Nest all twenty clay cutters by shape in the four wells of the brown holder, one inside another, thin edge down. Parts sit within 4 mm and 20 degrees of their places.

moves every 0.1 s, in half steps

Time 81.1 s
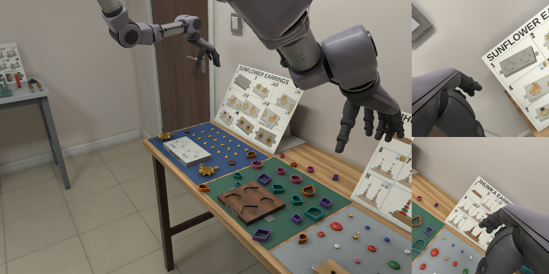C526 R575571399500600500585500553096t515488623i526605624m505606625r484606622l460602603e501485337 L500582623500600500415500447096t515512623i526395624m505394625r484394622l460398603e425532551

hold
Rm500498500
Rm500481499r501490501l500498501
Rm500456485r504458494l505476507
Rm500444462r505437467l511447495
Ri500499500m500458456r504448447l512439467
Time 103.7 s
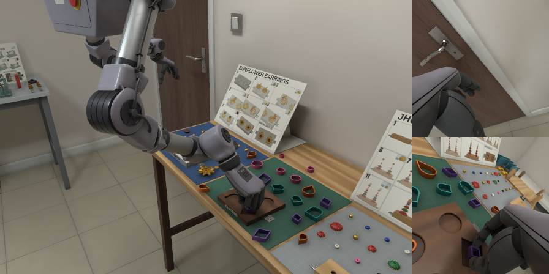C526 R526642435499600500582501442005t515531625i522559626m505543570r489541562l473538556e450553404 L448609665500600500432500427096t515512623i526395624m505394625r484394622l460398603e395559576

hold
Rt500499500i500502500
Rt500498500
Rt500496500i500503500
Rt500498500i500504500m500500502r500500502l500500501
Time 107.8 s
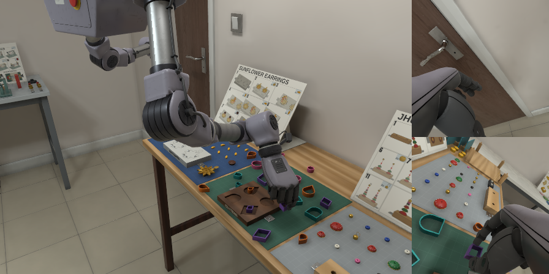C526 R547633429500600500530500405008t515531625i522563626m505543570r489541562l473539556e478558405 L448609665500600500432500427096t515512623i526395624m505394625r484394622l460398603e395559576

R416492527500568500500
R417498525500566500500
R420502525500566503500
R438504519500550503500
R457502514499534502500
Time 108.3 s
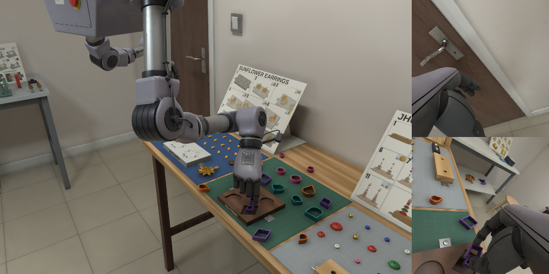C526 R527633435501600500478500403008t515531625i522563626m505543570r489541562l473539556e470562413 L448609665500600500432500427096t515512623i526395624m505394625r484394622l460398603e395559576

R479502506499518502500
R495502503
hold
hold
hold
hold
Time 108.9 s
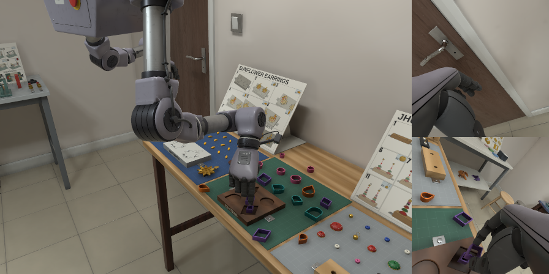C526 R526633436500600499473499404008t515531625i522563626m505543570r489541562l473539556e469563415 L448609665500600500432500427096t515512623i526395624m505394625r484394622l460398603e395559576

R500510500499506502500
R500520500497512503500
R502520501
R502518501
R498516499
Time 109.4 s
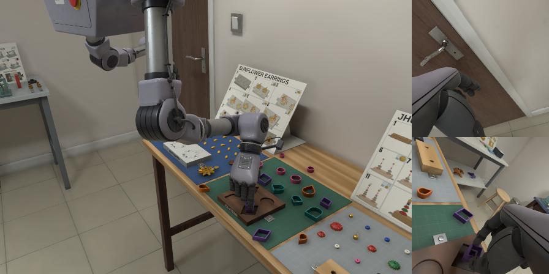C526 R526637436498600498467498405008t515531625i522563626m505543570r489541562l473539556e471564417 L448609665500600500432500427096t515512623i526395624m505394625r484394622l460398603e395559576

R498514499
R500514500
R500512500
R500510503
R499508502500498500500
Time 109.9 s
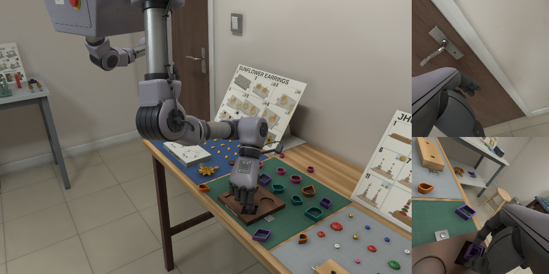C526 R526641436499600498468498405008t515531625i522563626m505543570r489541562l473539556e471565419 L448609665500600500432500427096t515512623i526395624m505394625r484394622l460398603e395559576

hold
hold
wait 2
Rt500502499i500497499
Rt500501500i500499500
Rt500499500i500501500
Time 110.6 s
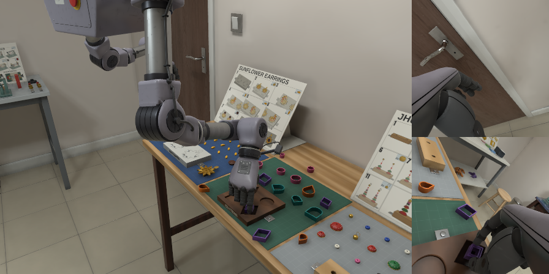C526 R525641436498600498468498405008t515530625i522563626m505543570r489541562l473539556e470565419 L448609665500600500432500427096t515512623i526395624m505394625r484394622l460398603e395559576

hold
Rt500499500i500501500
Rt500499500i500502500
Rt500495500i500505500
Rm500500502r500499502l500499502
